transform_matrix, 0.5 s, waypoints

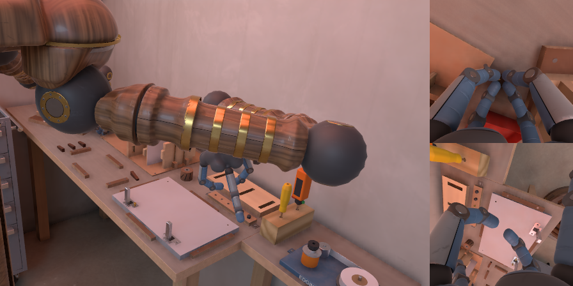R 566 -176 217, 31 4 -95, -85 47 -25, 19, tips 0 -20 163, 144 0 160, 0 19 163, -143 0 160. L 655 772 18, 0 2 -100, -97 22 1, 12, tips 0 16 179, 16 0 179, 0 -16 179, -16 0 179. Base. Camera -194 -890 822, 63 66 -41, 75 -66 10
right matrix: -0.437 -0.846 0.306 0.566 -0.881 0.471 0.044 -0.176 -0.182 -0.250 -0.951 0.217; gripper: 0.019; thumb: 0.000 -0.020 0.163; index: 0.144 0.000 0.160; middle: 0.000 0.019 0.163; ring: -0.143 0.000 0.160
left matrix: -0.224 -0.975 -0.004 0.655 -0.974 0.224 0.022 0.772 -0.020 0.009 -1.000 0.018; gripper: 0.012; thumb: 0.000 0.016 0.179; index: 0.016 0.000 0.179; middle: 0.000 -0.016 0.179; ring: -0.016 0.000 0.179
base: 0.000 0.000 0.000

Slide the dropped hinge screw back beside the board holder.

right matrix: -0.437 -0.846 0.306 0.565 -0.881 0.471 0.045 -0.176 -0.182 -0.250 -0.951 0.217; index: 0.147 0.000 0.157; ring: -0.147 0.000 0.157
left matrix: -0.239 -0.971 -0.015 0.626 -0.970 0.238 0.052 0.768 -0.047 0.027 -0.999 0.020
